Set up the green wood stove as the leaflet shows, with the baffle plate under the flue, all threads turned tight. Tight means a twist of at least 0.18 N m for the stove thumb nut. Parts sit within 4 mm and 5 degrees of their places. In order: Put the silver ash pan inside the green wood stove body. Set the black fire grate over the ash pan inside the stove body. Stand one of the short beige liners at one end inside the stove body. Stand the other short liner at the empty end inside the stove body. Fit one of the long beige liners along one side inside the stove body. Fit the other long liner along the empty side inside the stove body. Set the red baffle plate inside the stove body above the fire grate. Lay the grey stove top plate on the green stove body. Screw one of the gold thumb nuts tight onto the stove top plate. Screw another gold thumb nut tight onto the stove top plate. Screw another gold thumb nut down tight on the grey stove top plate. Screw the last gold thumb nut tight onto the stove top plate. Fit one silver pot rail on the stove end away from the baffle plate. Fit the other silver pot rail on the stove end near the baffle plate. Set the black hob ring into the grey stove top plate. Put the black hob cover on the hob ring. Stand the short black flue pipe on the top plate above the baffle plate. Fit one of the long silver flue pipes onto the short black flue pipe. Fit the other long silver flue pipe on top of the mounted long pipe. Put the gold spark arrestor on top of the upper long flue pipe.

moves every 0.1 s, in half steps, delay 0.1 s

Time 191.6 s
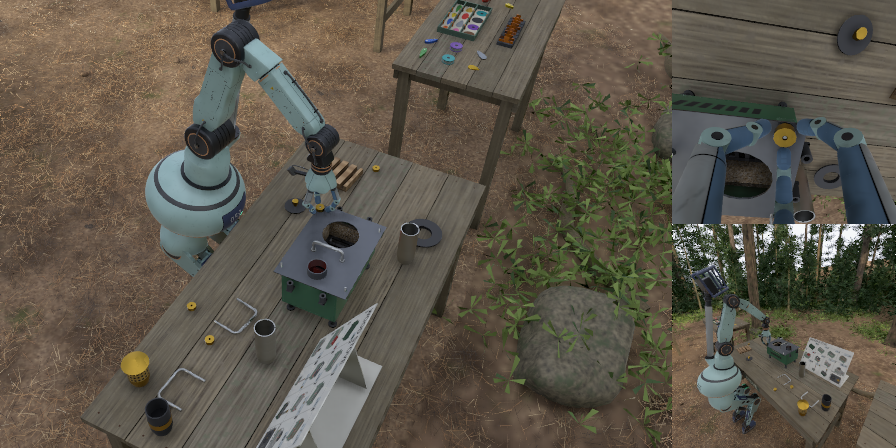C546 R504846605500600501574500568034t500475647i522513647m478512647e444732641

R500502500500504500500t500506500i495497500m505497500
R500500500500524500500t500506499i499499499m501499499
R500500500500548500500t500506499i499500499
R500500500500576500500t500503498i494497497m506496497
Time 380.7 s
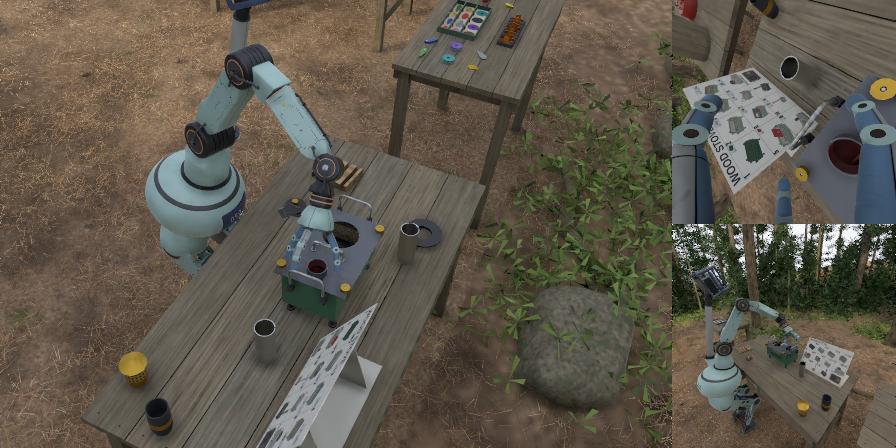C546 R496824530480577439537563568142t500418646i571541646m429541647e454740626

R541494533541500489500
R551492543554500483500
R561492547560498480500
R561494547558498480500
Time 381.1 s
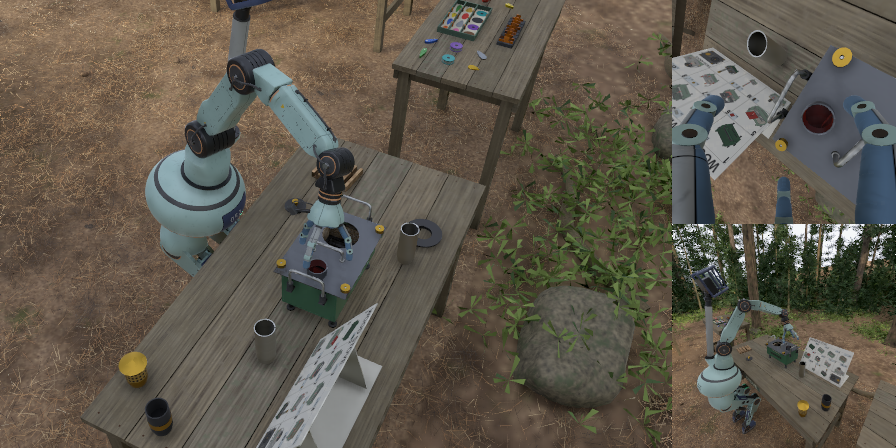C546 R506823539489594467542535584142t500420647i569540646m431540647e456742623

R552496541549498484500
R539496533537498488500
R528498525522500492500
R519498518
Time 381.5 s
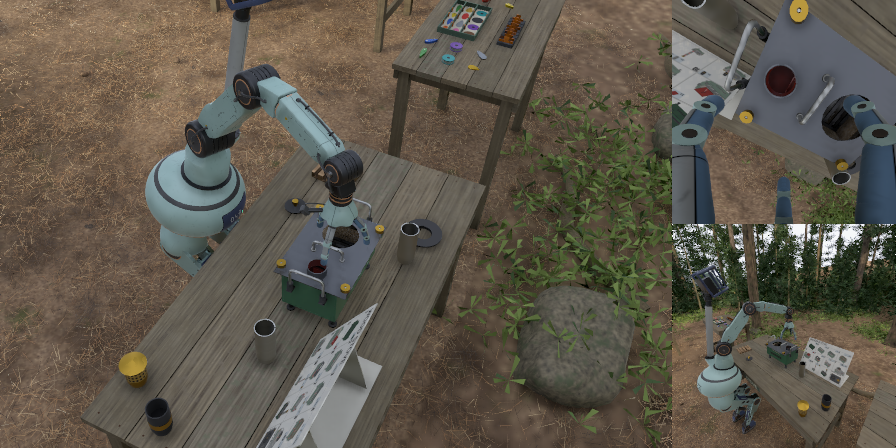C546 R517822549500600499542501591142t500420647i569540646m431540647e461749615

R510498510
hold
hold
hold
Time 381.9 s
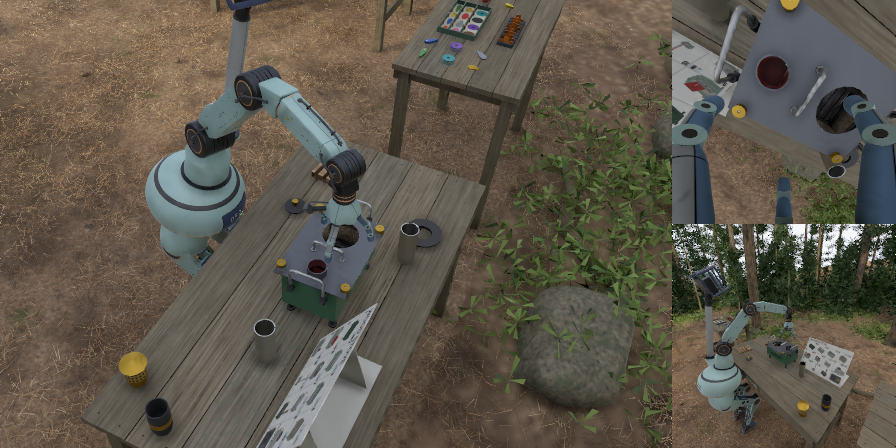C546 R518822550500600500542500591142t500420647i569540646m431540647e461749615

hold
B500502500
B499509500
R502500502 B499517500
B500524500
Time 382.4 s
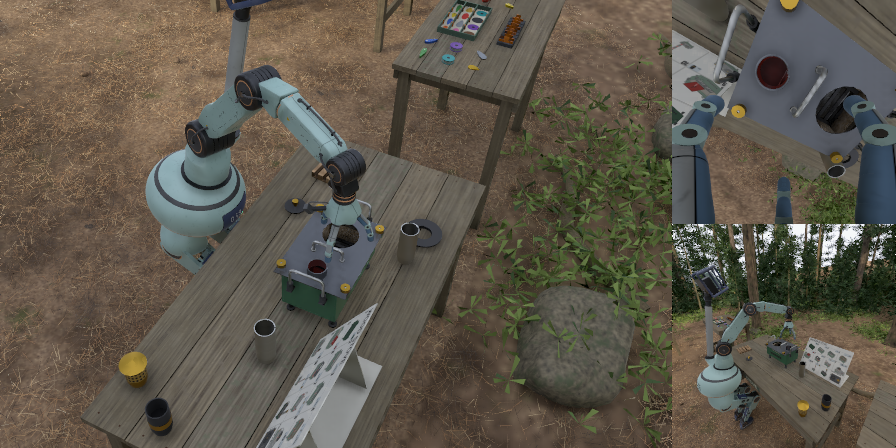C546 R519822551500600500543500591142t500420647i569540646m431540647e462749616

B500526500
B499525500
B499518500
B500509500
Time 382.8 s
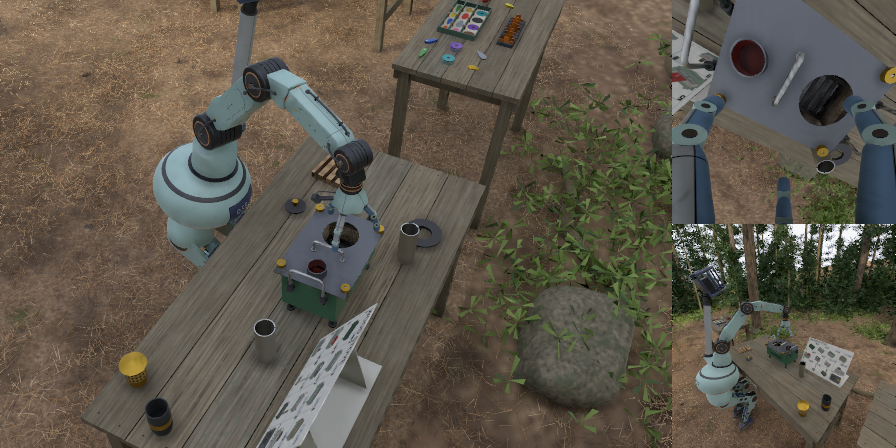C546 R524822561500600500543500591142t500420647i569540646m431540647e466749626

hold
hold
hold
hold
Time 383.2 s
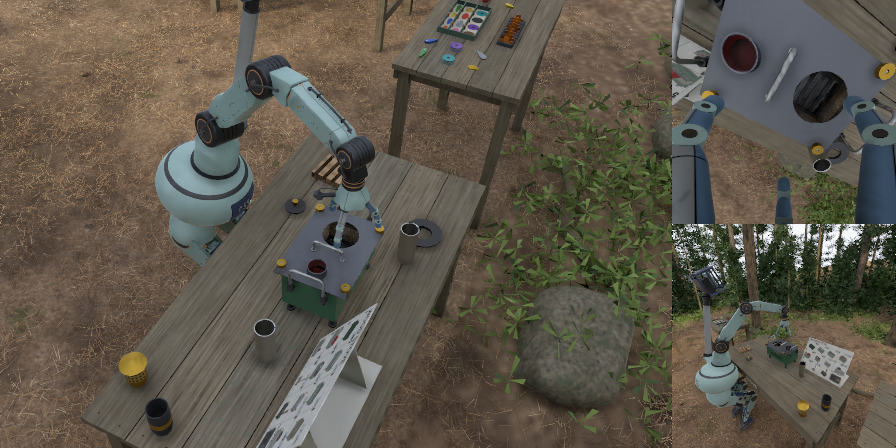C546 R524822563500600500543500591142t500420647i569540646m431540647e467749628

hold
hold
R519500518
R540502537
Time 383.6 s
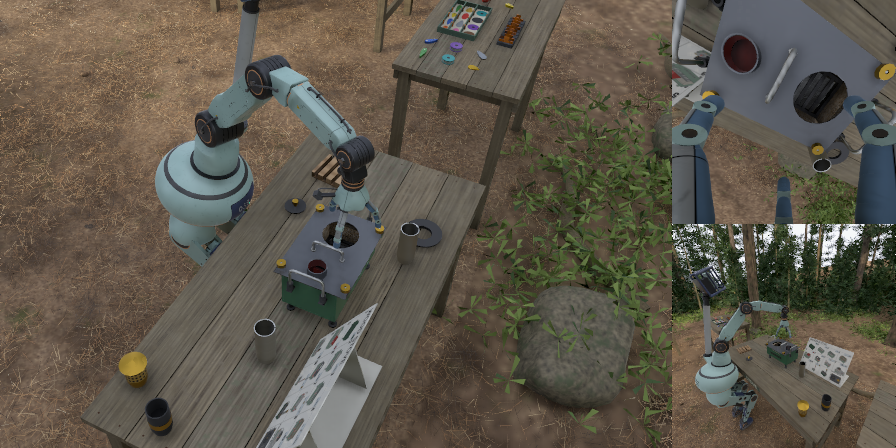C546 R526822565500600500543500590142t500420647i569540646m431540647e467749629

R567502558
R585504574
R591504583
R589504582
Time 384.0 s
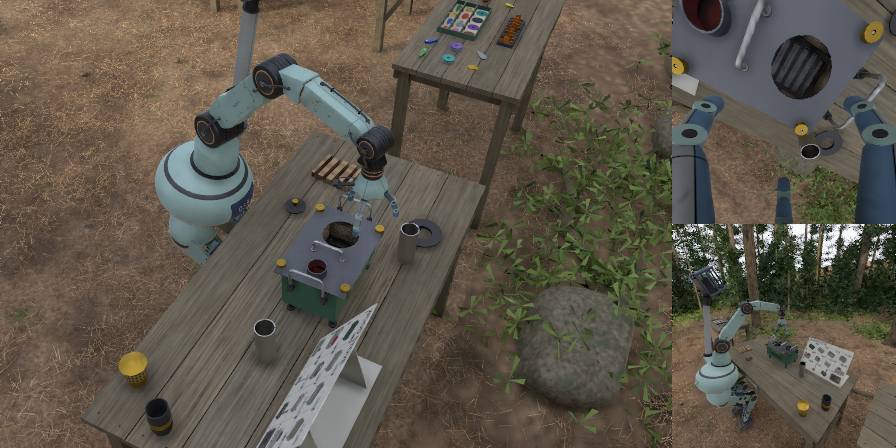C546 R542822580500600499543501590142t500420647i569540646m431540647e474751633

R590504581
R592504581
R591506583
R591508583
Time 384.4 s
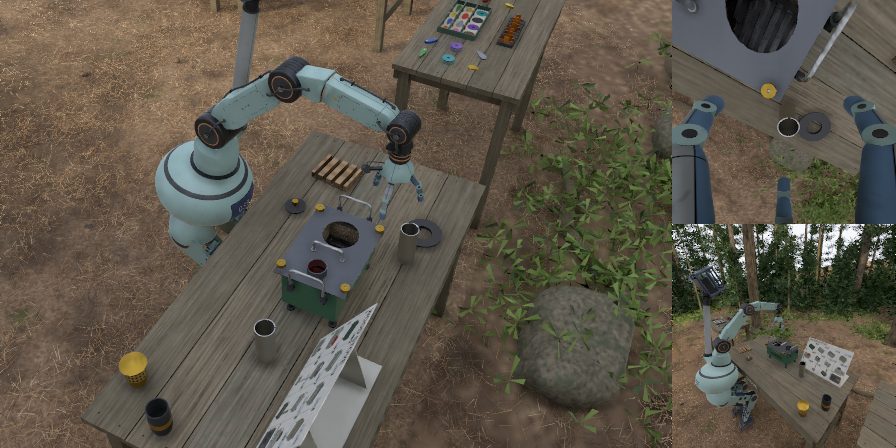C546 R562823597500600499543501590142t500420647i569540646m431540647e485758638

R590514581
R588522580
R584536576
R579552569
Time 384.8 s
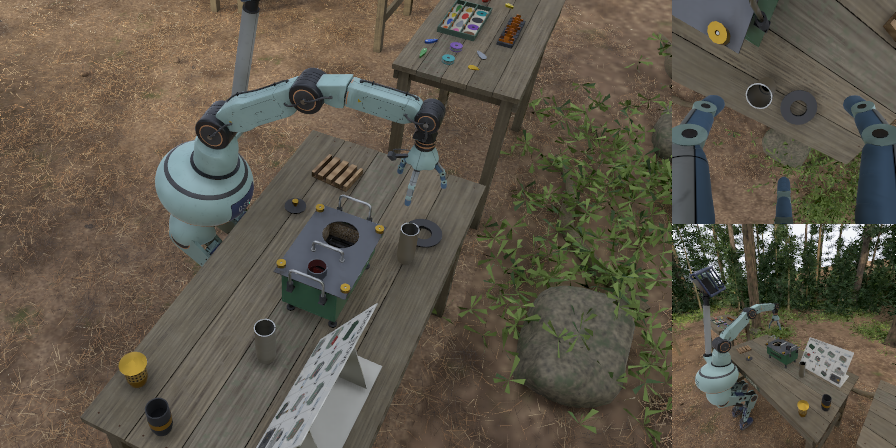C546 R578827613500600499543501590142t500420647i569540646m431540647e495767641

R569574559
R555592548
R535606532
R520616516
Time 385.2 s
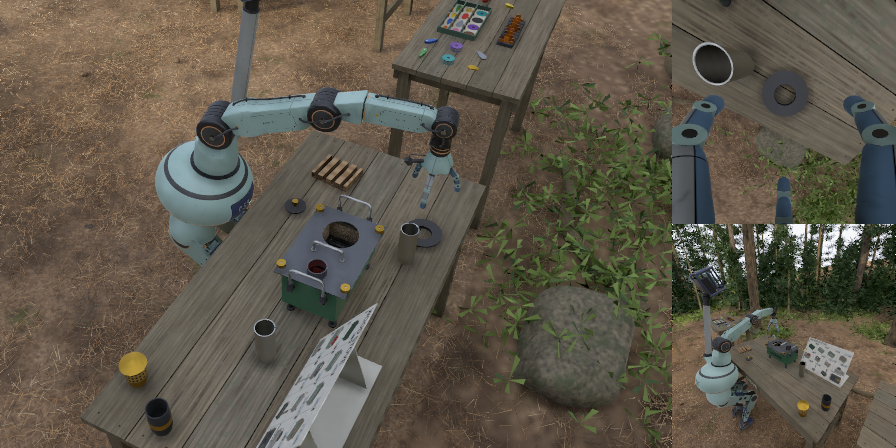C546 R592844625500600500543500590142t500420647i569540646m431540647e507786646

R502616498
R492614490
R490590490
R493564493
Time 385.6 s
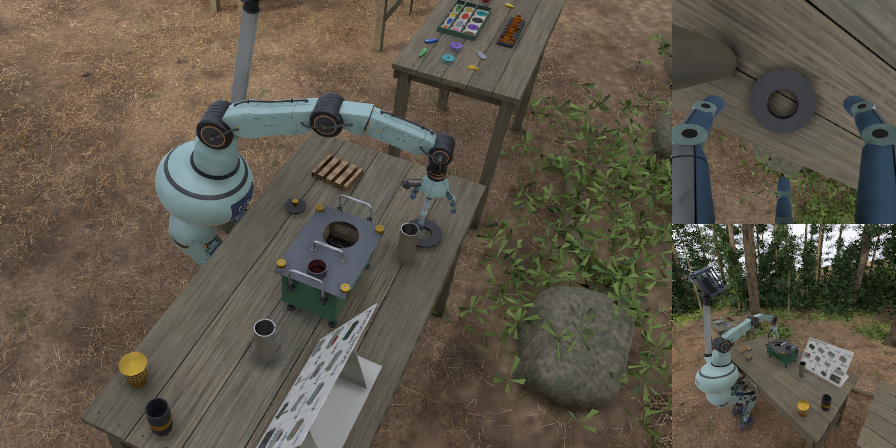C546 R592869625500600500543500590142t500420647i569540646m431540647e509791646

R496538497
R498518500
R500504500
hold
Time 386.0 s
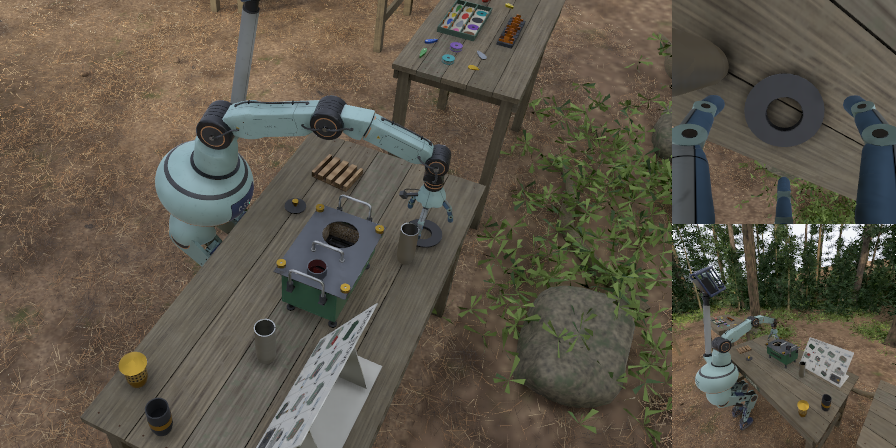C546 R592876624500600500543500590142t500420647i569540646m431540647e510793645

hold
R498516500
R498534500
R498546500
R498550500
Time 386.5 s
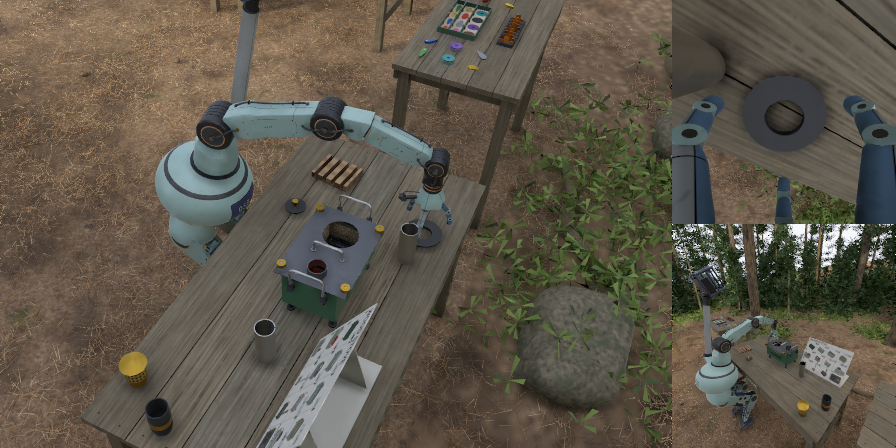C546 R591879624500600500543500590142t500420647i569540646m431540647e510794645

R498544500500498500500
R500536500
R500524500
R500514500
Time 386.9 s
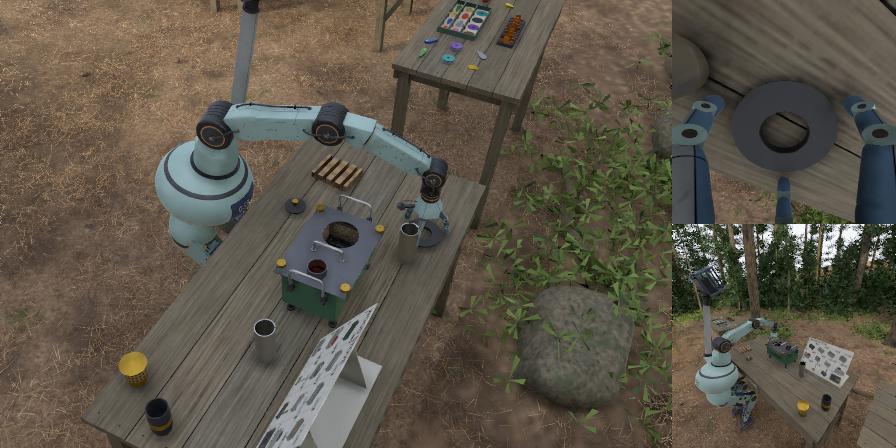C546 R591889624500600500542500591142t500420647i569540646m431540647e511799645

hold
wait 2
Rt500505500i495497500m504498500
hold
Rm504498500
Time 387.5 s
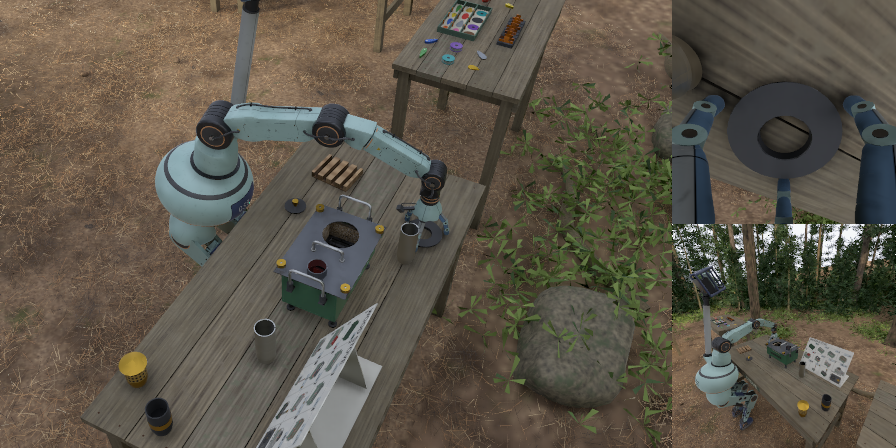C546 R591891624500600500542500591142t500421647i568540646m431539647e511800645

Rt500503500i496497500m504498500
Rt500503500i495497500m504498500
Rt500503500m504498500
R500502500t500503500i495497500m504498500
Rt500503500i499500500m504498500
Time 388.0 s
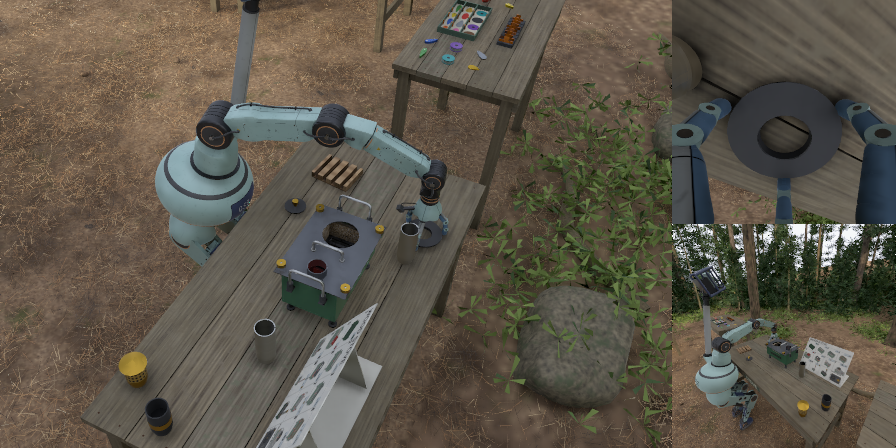C546 R591891624500600500542500591127t500427647i561535646m438536647e511800645

Rt500503500m501500500
Rt500503500
Rt500504500
Rt500511502i482490502m517489502
Rt500524501i465479499m535479499
Rt500536499i451471493m549471494
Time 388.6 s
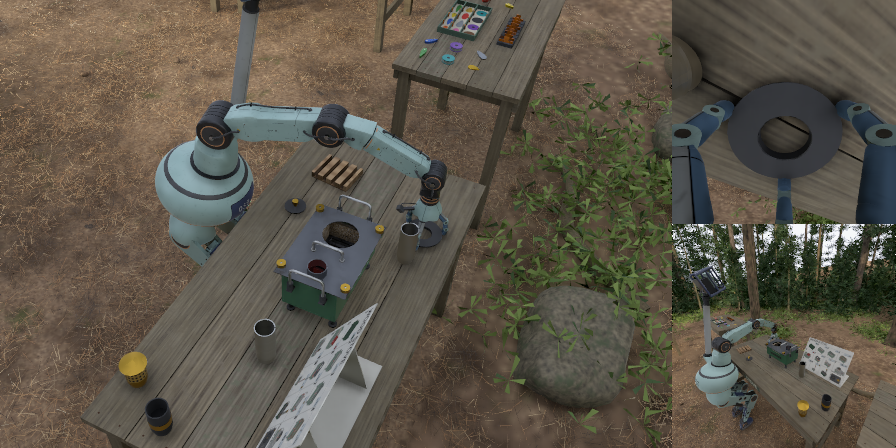C546 R591891624500600500542500591122t500432647i559535646m439535646e511800645

R502494500i453473493
R500482500500500500500
R502454502500510500500t500536498
R503416509500526500500
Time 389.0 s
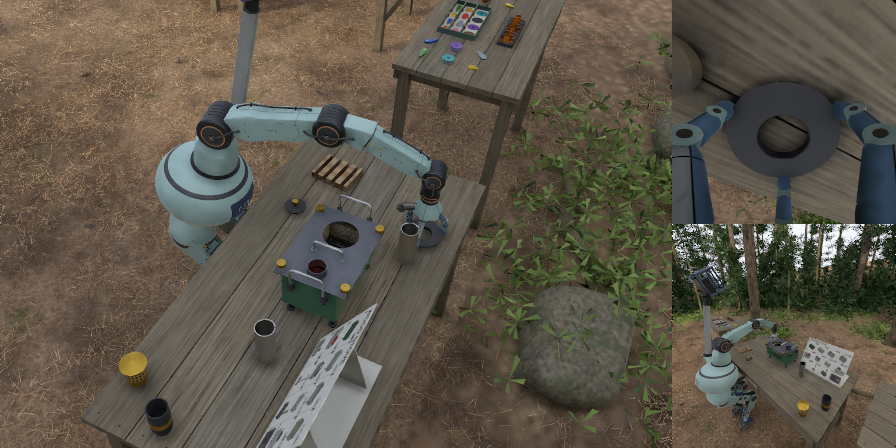C546 R591889624499600500543500590119t500432647i558532647m441534647e511798645

R493392515500542500500
R477380516500552500500
R461378514500556500500
R449386511500554500500
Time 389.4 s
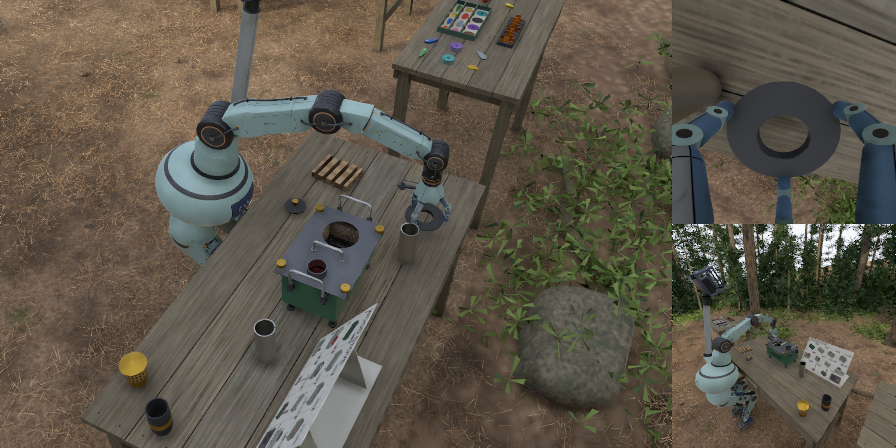C546 R588866627500600500569500572119t500432647i558533647m441534647e505780647

R441392510500556500500
R434396509500556502500
R430398508500556502500
R428398508500556502500
